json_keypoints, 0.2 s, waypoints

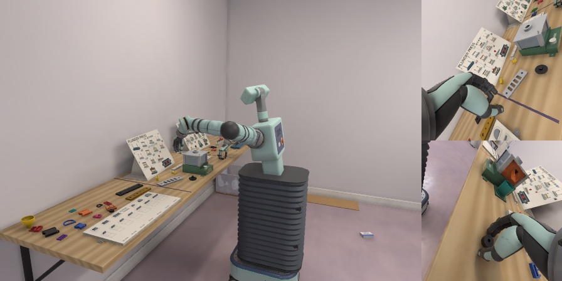R 462 -345 16, 0 0 -100, 50 87 0, 37, tips 13 15 105, 20 64 106, 5 64 106. L 465 387 252, 0 0 -100, -88 48 0, 23, tips 12 -22 105, 20 -57 105, 6 -57 105. Base. Camera -334 1812 687, 38 -90 -22, -92 -39 1
{"right": {"points": [462.0, -344.7, 135.8, 447.6, -369.4, 15.8, 475.9, -320.2, 15.7], "thumb": [13.1, 14.9, 104.6], "index": [19.8, 64.3, 105.7], "middle": [5.2, 64.2, 105.9]}, "left": {"points": [464.5, 387.0, 371.6, 446.3, 397.1, 251.5, 483.8, 376.7, 251.7], "thumb": [12.1, -21.7, 104.8], "index": [19.7, -56.9, 104.9], "middle": [5.7, -57.1, 105.1]}, "base": [0.0, 0.0, 0.000]}

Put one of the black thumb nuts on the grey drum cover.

{"right": {"points": [462.1, -344.8, 135.9, 450.4, -364.7, 16.0, 473.3, -325.1, 15.9], "thumb": [13.1, 19.8, 104.6], "index": [19.8, 58.4, 105.7], "middle": [5.2, 58.3, 105.9]}, "left": {"points": [464.7, 387.0, 371.6, 446.3, 397.1, 251.5, 483.8, 376.7, 251.7], "thumb": [12.2, -21.5, 104.8], "middle": [5.7, -57.0, 105.1]}}
